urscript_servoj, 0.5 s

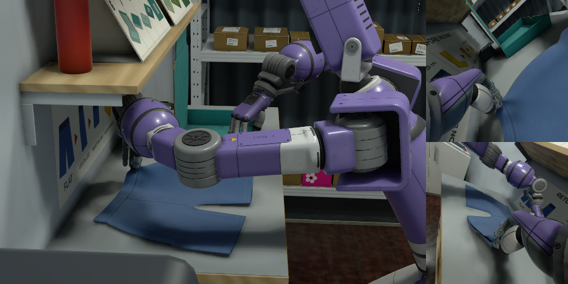R joints 140 73 -95 141 -90 51 -167, 393 -115 98, 5 7 -100, 52 85 8, 0, tips 15 49 121, 23 58 126, 5 50 122, -12 52 122. L joints 118 23 -77 69 96 -56 -32, 658 -8 56, 12 -7 -99, -33 94 -11, 0, tips 16 -44 123, 21 -57 125, 4 -54 124, -12 -52 122. Torso joints 276. Base. Camera 10 1414 655, 28 -90 -33, -95 -30 1
servoj([2.4403, 1.2675, -1.6664, 2.4633, -1.5702, 0.8867, -2.9210]) # right
rq_move(255) # right
set_thumb([0.015, 0.049, 0.121]) # right
set_index([0.023, 0.058, 0.126]) # right
set_middle([0.005, 0.050, 0.122]) # right
set_ring([-0.012, 0.052, 0.122]) # right
servoj([2.0602, 0.4026, -1.3419, 1.2006, 1.6805, -0.9791, -0.5570]) # left
rq_move(255) # left
set_thumb([0.016, -0.044, 0.123]) # left
set_index([0.021, -0.057, 0.125]) # left
set_middle([0.004, -0.054, 0.124]) # left
set_ring([-0.012, -0.052, 0.122]) # left
set_torso([0.276])
set_base([0.000, 0.000, 0.0000])

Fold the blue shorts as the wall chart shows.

servoj([2.5905, 1.0737, -1.6103, 2.4294, -1.4735, 0.9607, -2.7570]) # right
set_thumb([0.021, 0.081, 0.099]) # right
set_index([0.020, 0.032, 0.113]) # right
set_middle([0.005, 0.045, 0.119]) # right
servoj([2.0556, 0.4971, -1.2832, 1.2695, 1.7298, -0.9816, -0.5713]) # left
set_thumb([0.017, -0.060, 0.115]) # left
set_index([0.020, -0.044, 0.120]) # left
set_middle([0.004, -0.050, 0.122]) # left
